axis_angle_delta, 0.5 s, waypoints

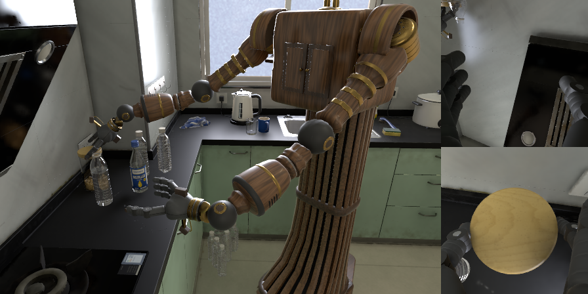R 689 -698 178, 62 -37 -69, -51 -86 1, 92, tips 0 -57 145, 23 84 143, 0 52 147, -23 87 141. L 737 -92 245, 46 -89 0, 89 46 1, 111, tips 0 65 145, 23 -64 146, 0 -64 147, -23 -63 147. Camera 1058 611 714, -60 -70 -39, -76 65 -1

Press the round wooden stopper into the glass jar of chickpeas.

right position: -0.1 0.1 -0.5; rotation: 0.05 1.00 0.08 0.1; gripper: 7.7; thumb: 0.0 3.8 -0.4; index: 0.0 0.4 -0.3; middle: 0.0 -5.4 -1.4; ring: 0.0 0.2 -0.1
left position: 0.0 0.0 0.0; rotation: -0.05 0.07 -1.00 0.2; gripper: 11.2; thumb: 0.0 0.1 0.0; index: 0.0 -0.1 0.0; middle: 0.0 0.0 0.0; ring: 0.0 0.0 0.0
